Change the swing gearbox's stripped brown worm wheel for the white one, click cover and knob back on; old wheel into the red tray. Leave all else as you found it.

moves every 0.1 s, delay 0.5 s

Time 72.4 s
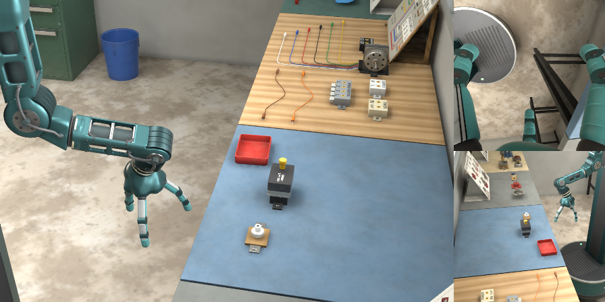C533 R455731536513599501577491437147t500416653i573542653m427542653e400649520

hold
R501496500501502499500t500506500i495497500m505497500
R503489501503504498500t500512500i490494500m510494500
R506480502506508497500t500511500i490494500m510494500
R510472502509512495500t500509500i491495500m509495500
R512467502510514494500t500506500i491495500m509495500
R512465502510515493500t500505500i491495500m509495500
R513465503510515493500t500505500i492495500m508495500
R515465504511515493500t500507500i497498500m503498500
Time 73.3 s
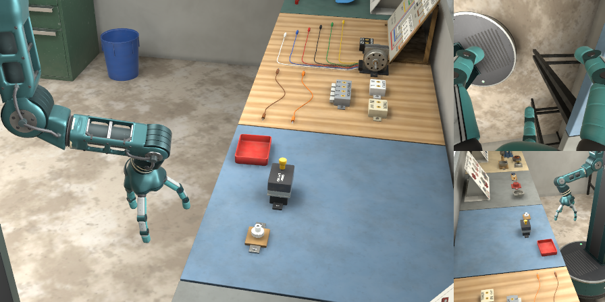C533 R456728536515599504575491434133t500425653i565537653m435537653e398649519

R516466505511514494500i501500500m499500500
R518466505510514494500t500505500i489493499m511493499
R520465505510515493500t500498500i498499500m502499500
R522466505511515493500t500501500i499500500m501500500
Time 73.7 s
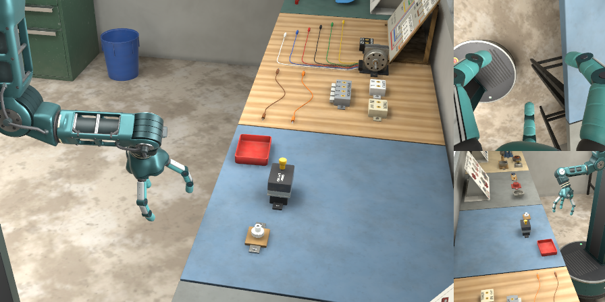C533 R461714537526596514558496419111t500434653i554531653m446531653e392649520

R524466506511515493500t500502500i504502500m496502500
R526465507510515493500
R528466508510514493500
R531466509511514493500
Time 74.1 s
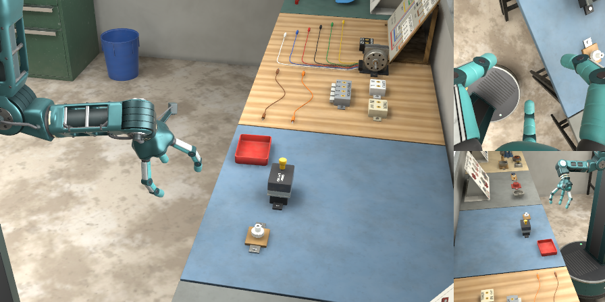C533 R469699539538590521540504408096t500440653i547527653m453527653e389649521

R534466510511515493500
R535465510510515493500
R535465510510514493500
R535466510510514493500
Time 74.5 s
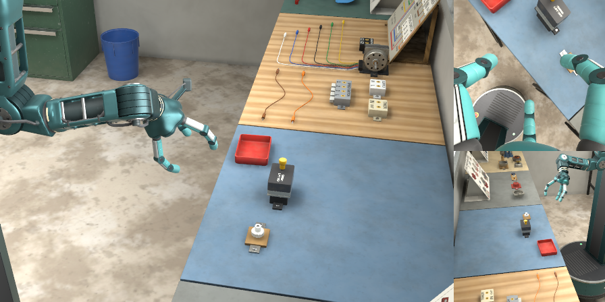C533 R480684542552582524520516403099t500441653i550529653m450529653e389648521

R530471508509512494500
R523478507507509495500
R514487504504506497500
R505495502502503498500
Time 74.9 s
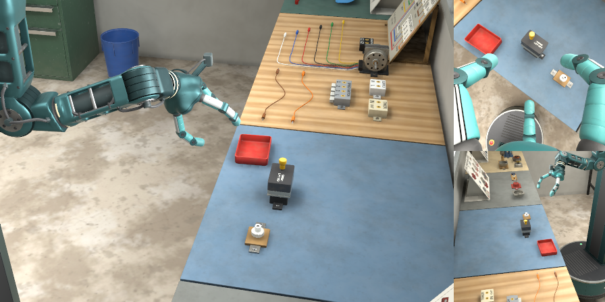C533 R495669546564573523501530405099t500442653i550529653m450529653e393649520

hold
hold
R500500499
R500502499
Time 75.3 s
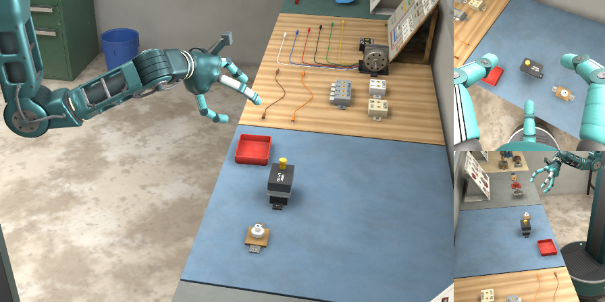C533 R507657549573565520489541410099t500442653i550529653m450529653e400649520

R500508500e501507500
R500515500e501516500
R500521500e501522500
R500526500e499522500
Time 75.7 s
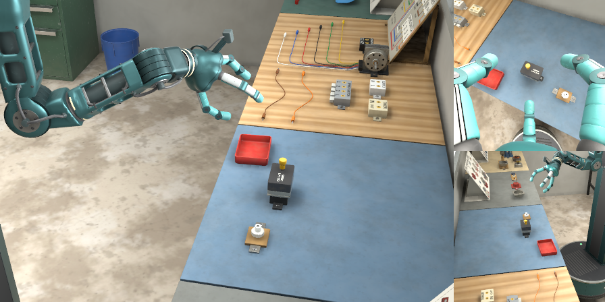C533 R507657549574564520488542410099t500442653i550529653m450529653e400649520

R500526500e499522500
R500524500e500521500
R500522500e500521500
R500520500e501521500
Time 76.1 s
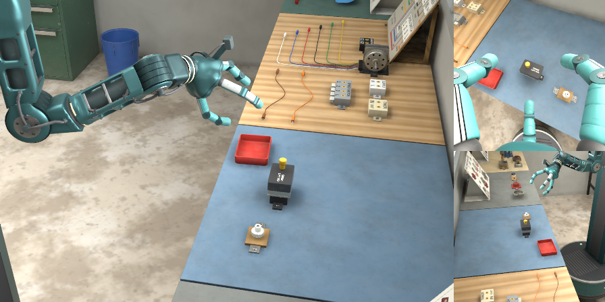C533 R507661549574564520488542410099t500442653i550529653m450529653e400652520

R500520500e501521500
R500521500e501521500
R500521500e500521500
R500520500e500521500
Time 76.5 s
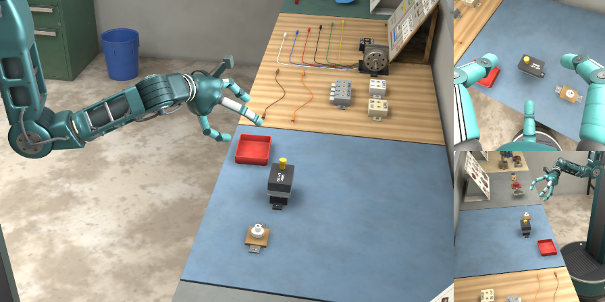C533 R507672549574564520488542410099t500442653i550529653m450529653e400662520

R500518500e501521500
R500513500e503519500
hold
R500501500
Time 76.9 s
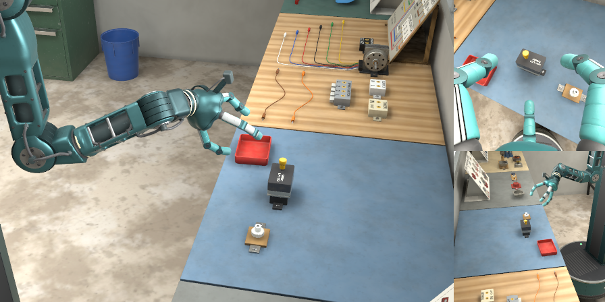C533 R507681549574564520488542410099t500442653i550529653m450529653e400671520

hold
hold
hold
R503501501499499503500t500503500i498499500m502499500
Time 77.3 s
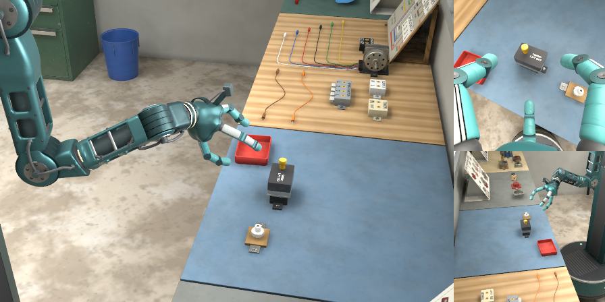C533 R507688549574564520488542410099t500442653i550529653m450529653e400679520

R506501502498499507500t500508500i493496500m507496500
R511502504496498512500t500511500i490494500m510494500
R514503506495498515500t500510500i490494500m510494500
R516502506494498517500t500511500i490494500m510494500
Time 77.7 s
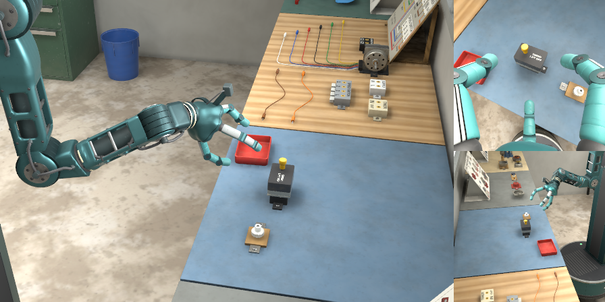C533 R507687549574564520488542410099t500442653i550529653m450529653e400680520

R516502506494498518500t500512500i490494500m510494500
R516502506494498517500t500513500i489494500m511494500
R515502506494498517500t500513500i489494500m511494500
R515502506494498517500t500505500
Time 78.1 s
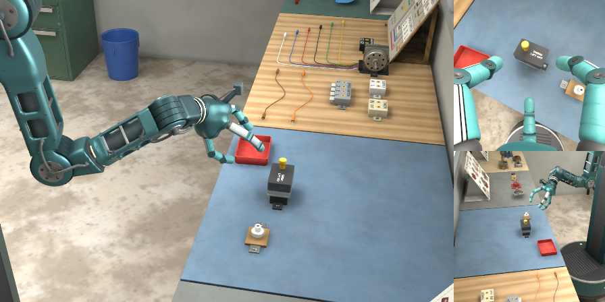C533 R510688550565574519485537408081t500451653i543525653m457525653e407679520

R516502506495498517500t500509497i490494496m510494496
R516503506495498517500t500504500i498499500m502499500
R517504507494498517500t500505499i495497499m505497499
R521507508494498517500t500513495i483490493m517490493
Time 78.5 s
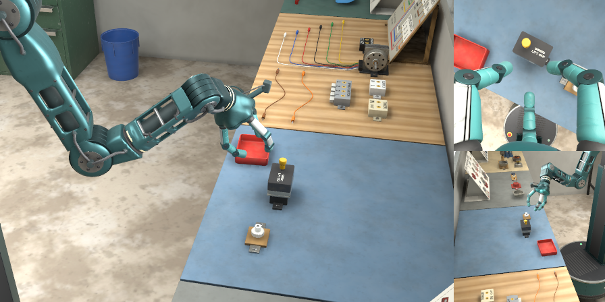C533 R516690553544589513480524405053t500466653i530518653m470518653e427675522

R524510509495498516500t500502500i499499500m501499500
R522513509497499510500t500496502i505503503m495503503
R517513507498499504500i509505504m491505504
R509509504
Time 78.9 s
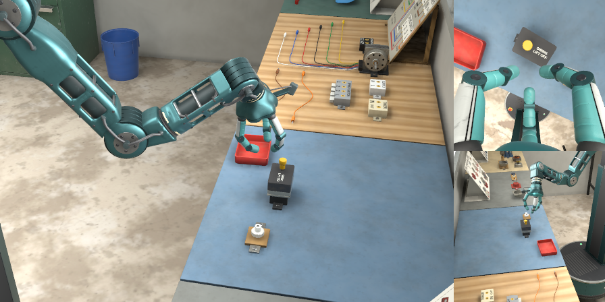C533 R522692555519598507478511403035t500475652i522513651m477513651e446666526

R503503501
hold
hold
R500509500
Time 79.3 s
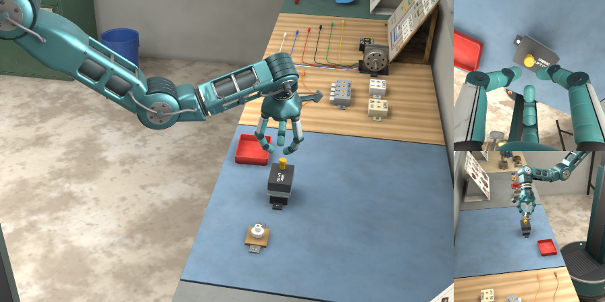C533 R531696559500600500479500402029t500477652i520511652m480511652e462651530

R500518500
R500521500
R500518499
R500511499
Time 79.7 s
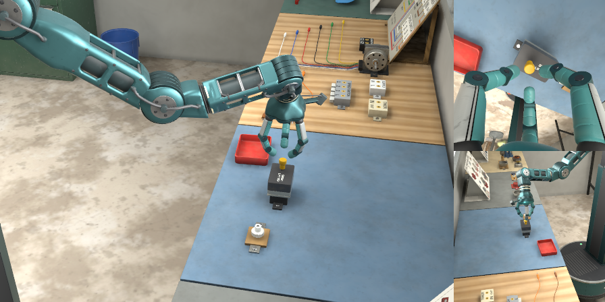C533 R533698559500600500480500402033t500475653i522512652m478512652e465648531

hold
hold
Rt500503500i498499500m502499500
Rt500505500i496498500m504498500
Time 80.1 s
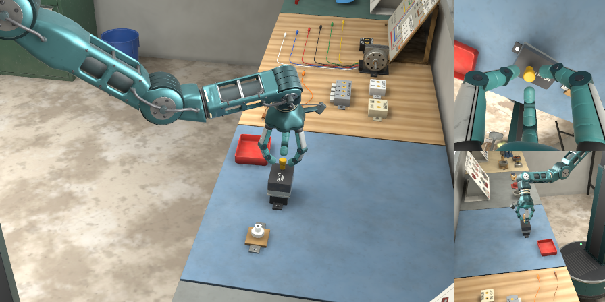C533 R533704559500600500480500402033t500475653i522513652m478513652e464648531

Rt500505500
Rt500505500i496498500m504498500
Rt500505500i496498500m504498500
Rt500505500i496498500m504498500
Rt500501500i496498500m504498500
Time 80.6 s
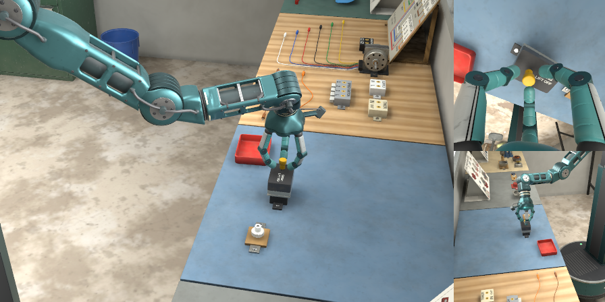C533 R533706559500600500479500402031t500477653i521512652m479512652e464649531

R500500500i496498500m504498500
Ri499500500m504498500
Rt500503499i498499499m501499499
Rt500513494i487492492m512493492
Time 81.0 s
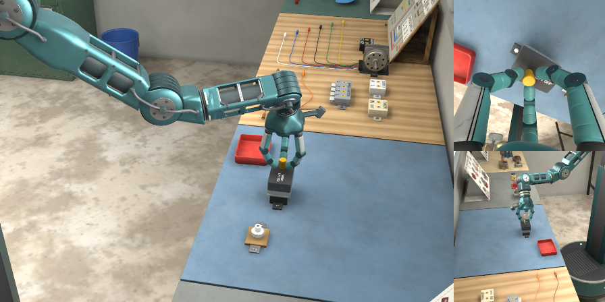C533 R533706559500600500480500402020t500482653i516509652m484509652e464649531

Rt500520490i477487485m521488485
Rt500520489i477486484m522487485
Ri477487485
Rt500518490
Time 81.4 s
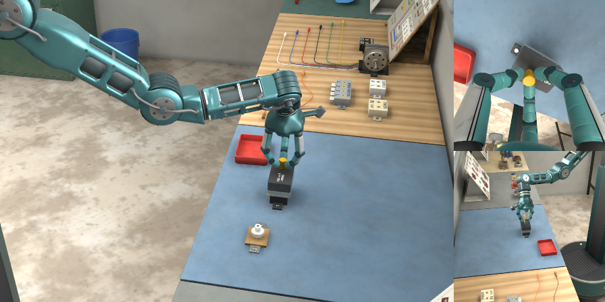C533 R533706559500600500479500402016t500482653i515508653m487508653e464649531

Rm521488486
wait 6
R500496499
R500493499
R500491500t500519489i476486484m522487485
R500492500t500518490i478487485m521488486
R500491500
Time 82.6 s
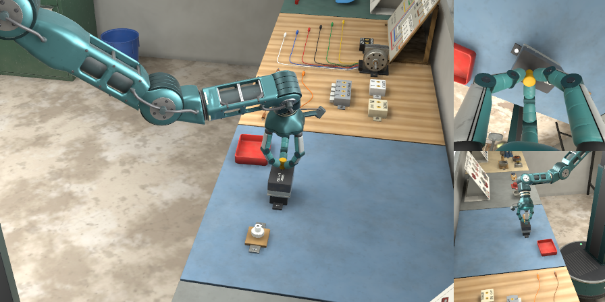C533 R533706559500600500480500402012t500485652i513508652m488507651e464649531

R500490500
R500493500
hold
hold
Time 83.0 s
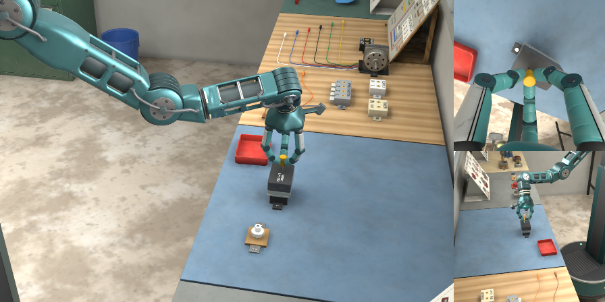C533 R533704559500600500480500402012t500485652i513508652m488507651e464649531

hold
hold
hold
hold
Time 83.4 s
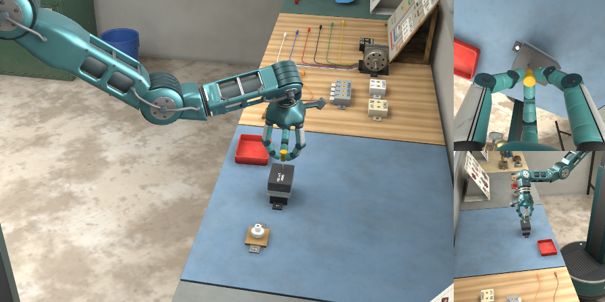C533 R533701559500600500480500402012t500485652i513508652m488507651e464648531

R500501500
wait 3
R492496504
R483493508
R469494515
R458500521i477486485m521489487
R455513522500501501500t500519489i476486483m523488485
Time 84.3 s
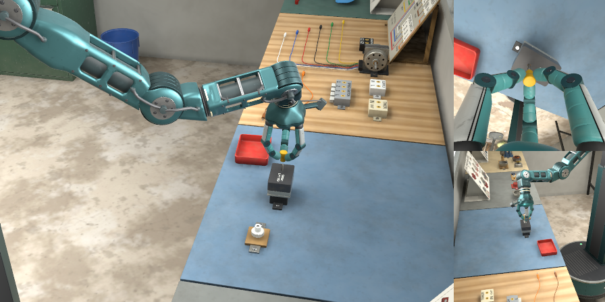C533 R533701559500600500479500402012t500485652i513508652m488507651e464648531

R461526518t500522487i473484480m525486482
R476540511t500521489i474485482m524487484
R490547505t500518491i477486485m521489487
R498543501t500519489i476486483m523488485
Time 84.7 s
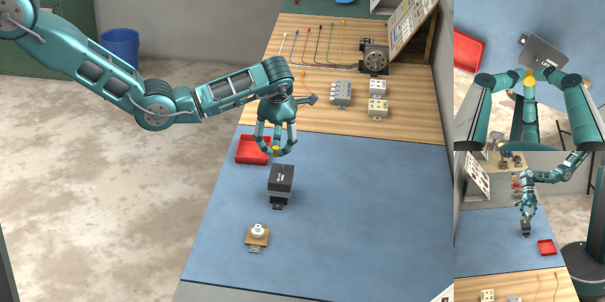C533 R526699562501600500479500402012t500485652i513508652m488507651e459654532

R500533500t500522487i473484480m525486482
R500521500t500524485i471483477m528485479
R499512500t500525485i469482476m529484478
R499505500t500520489i475485482m523488484
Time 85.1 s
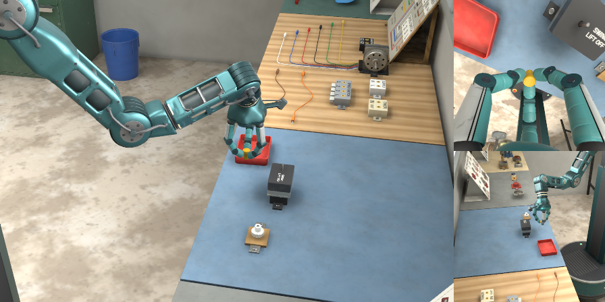C533 R510709570500600500479500402012t500485652i513507652m488507651e445665534

R500502500t500513493i483490489m516492490
Rt500505498i494496497m506497497
Rt500499500i501500500m499500500
hold
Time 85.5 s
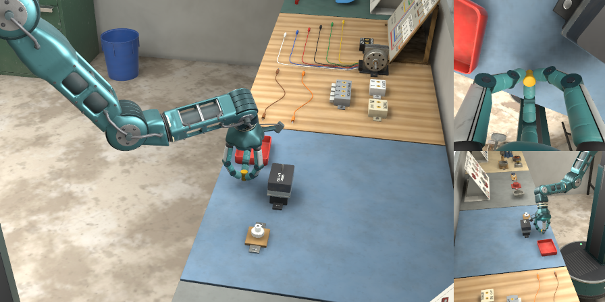C533 R510724570499600500479500402012t500485652i513507652m488507651e443666533

Rt500499500i501501500m499501500
Rt500498499i501501499m499501499
Rt500495500i505503500m495503500
Rt500492500i507504500m492504500
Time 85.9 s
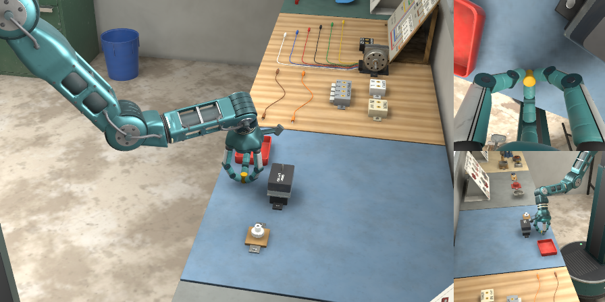C533 R510725570500600500479500402013t500485652i513508652m488507651e443666533

Rt500494500m494504501
Rt500497500
hold
hold
R500490500t500494500i505503500m494504500
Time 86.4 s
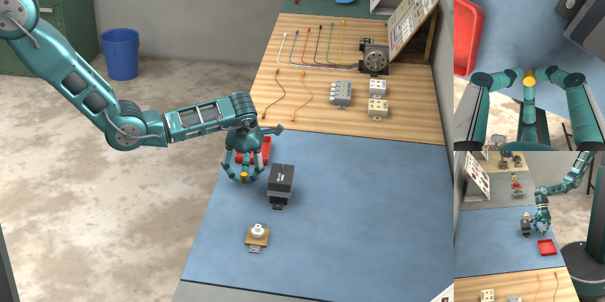C533 R510725570500600500479500402020t500481652i516509652m485509651e443666533

R500479500t500488500i510506500m489506500
R503465499t500484500i514508500m485508500
R507457496t500483500i515509500m485509500
R519460490
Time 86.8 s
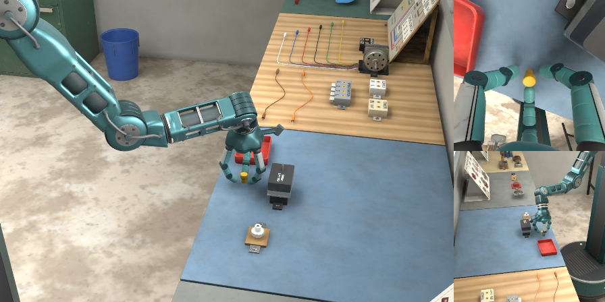C533 R510725570500600500479500402033t500475652i522513652m479512652e443666533

R531471483
R541484478
R543497476
R535513481
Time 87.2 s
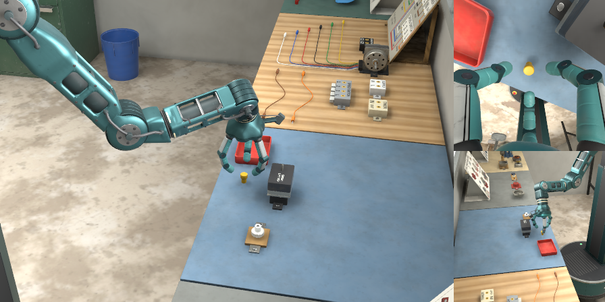C533 R511714570500600500479500402060t500461652i533519652m467519652e444666533

R523525487
R511527494500499499500
R503521498
R500512501
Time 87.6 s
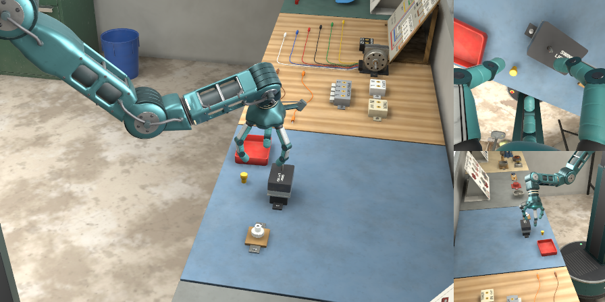C533 R524704563499600500479500402078t500452652i541524652m459523652e455658532

hold
hold
Rt500503500i498499500m502499500
Rt500505500i496498500m504498500
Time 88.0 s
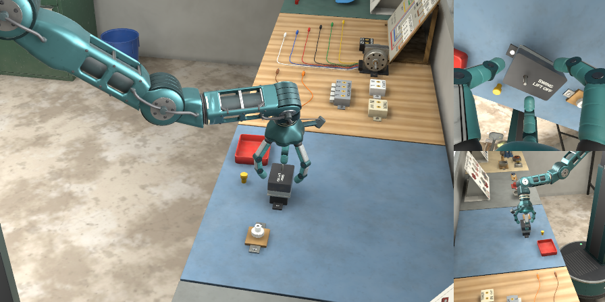C533 R533713558499600500479500402078t500452652i541524652m459524652e464648530

Rt500505500
Rt500505500i496498500m504498500
Rt500505500i496498500m504498500
Rt500505500i496498500m504498500
Rt500505500i496498500m504498500
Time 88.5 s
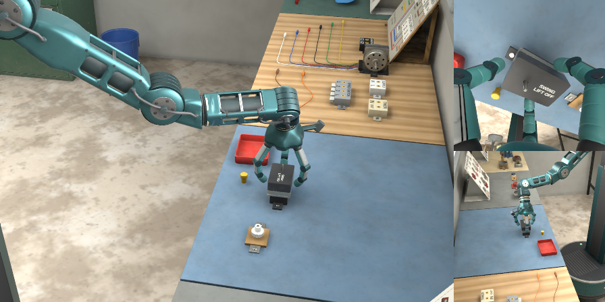C533 R533715558500600500479500402077t500453652i541524652m459523652e465648530

Rt500499500i501500500m501500500
Rt500510497i488493497m512493497
Rt500521493i475485490m525486490
Rt500529489i466480484m534481484
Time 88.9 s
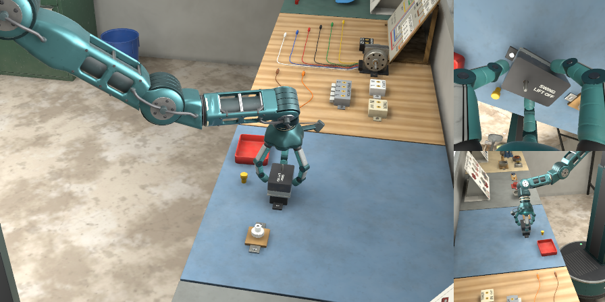C533 R533715558500600500479500402066t500459652i537521652m464521652e465648530

hold
Rt500526490
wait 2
R500496498
R500493498
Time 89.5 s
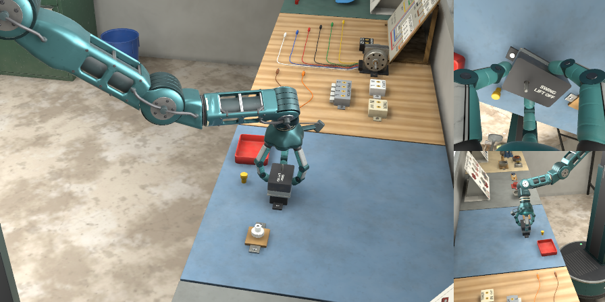C533 R533715558500600500480500402058t500463652i534520651m468519652e465648530

R500490499
R499487499
R499483499
R500478499
R500477500
R500481500
R500489500
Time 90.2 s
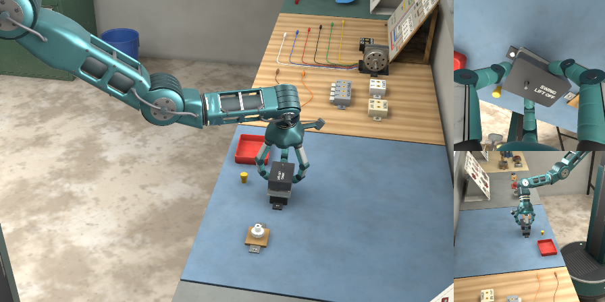C533 R533713558500600500480500402058t500463652i534519651m468519652e464649530

hold
hold
hold
R491500496
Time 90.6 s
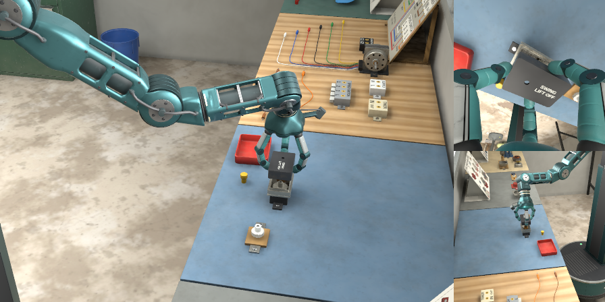C533 R533705558500600500479500402058t500464651i534520651m468519652e464649530

R480500492
R468501486
R460503482
R458513481
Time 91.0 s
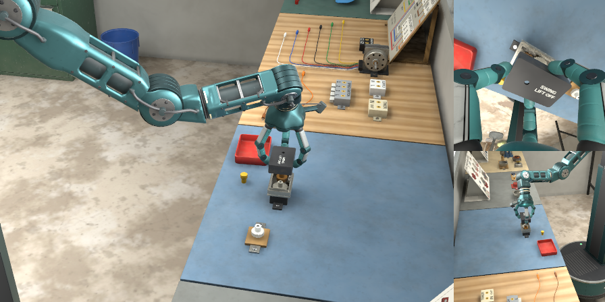C533 R533702558500600500479500402058t500464651i534520651m468519652e464649530

R464526484
R478539491
R491544496
R498539499
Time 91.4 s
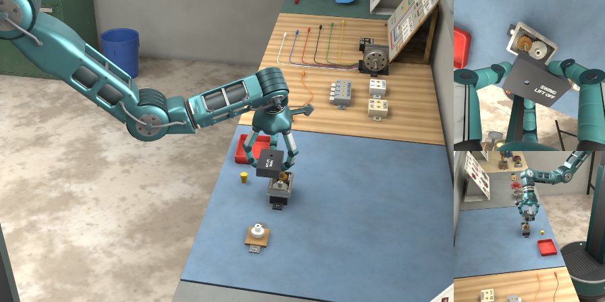C533 R523702554500600500479500402058t500464651i534519651m468519652e457657528

R500529500
R500518500
R500511500t500525491m533483485
R500505500m533483485
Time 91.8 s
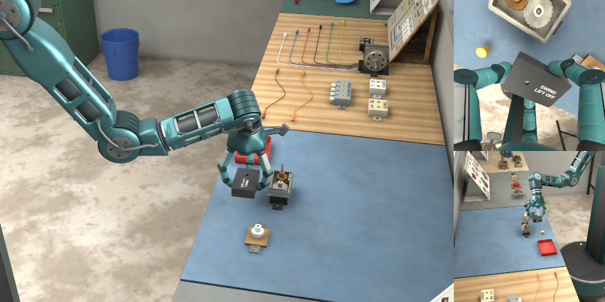C533 R510715548500600500479500402058t500464651i534519651m468519652e443668524

Rt500519494i474485490m526487490
Rt500507499i491495498m509495498
Rt500499500i501500500m500500501
Rt500499500m499500500
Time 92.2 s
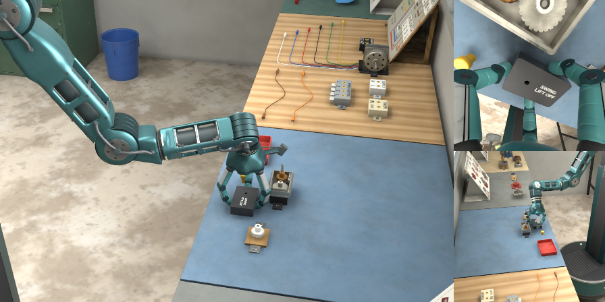C533 R510726548500600500479500402058t500464651i534519651m468519652e441669524

R500501500t500499500i501501500m499501500
Rt500498500i501501500
Rt500494500i504502500m496503500
Rt500494500i505503500m495503500
Ri503502500
Ri501500500
hold
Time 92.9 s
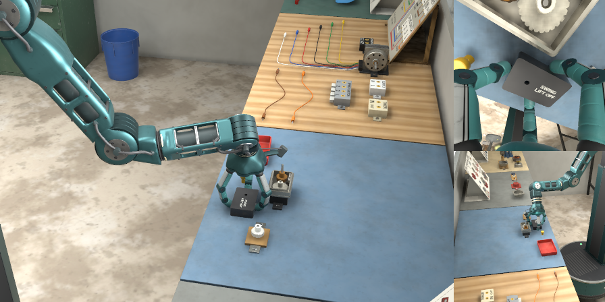C533 R510727548500600500479500402064t500461652i536521652m465520652e441669524

hold
R500490500
R500477500
R501463501
R504455502t500502500i498499500m502499500
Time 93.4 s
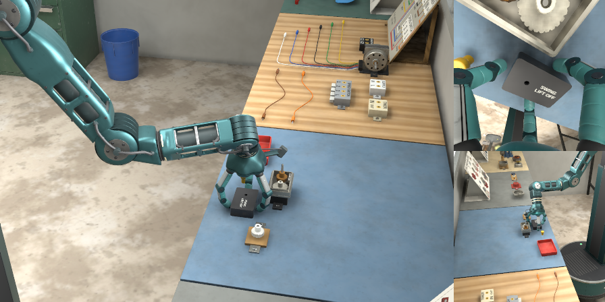C533 R510727548500600500479500402074t500455652i540523652m460523652e441669524

R516456508t500508500i493496500m507496500
R529465515t500511500i490494500m510494500
R540479520t500511500i490494500m510494500
R543492522t500511500i490494500m510494500
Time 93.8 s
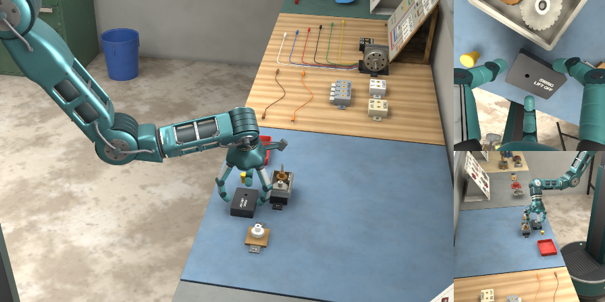C533 R510720548500600500479500402074t500455652i540523652m460523652e441669524

R537498519t500511500i491495500m510494500
R526500513t500510500i491495500m510494500
R513500506t500502499i496498499m504498498
R504500502t500511496i486492494m514492493
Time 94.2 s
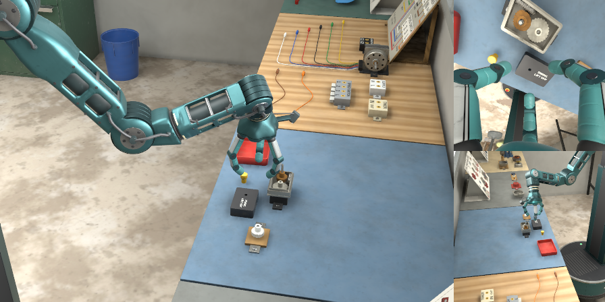C533 R519704552500600500479500402057t500464652i533519652m468519652e449663526

Rt500502501i498499501m502499501
Rt500504499i494497498m506497498
R500501500t500496502i504502503m495503503
R500506500t500498501i502501502m497502502
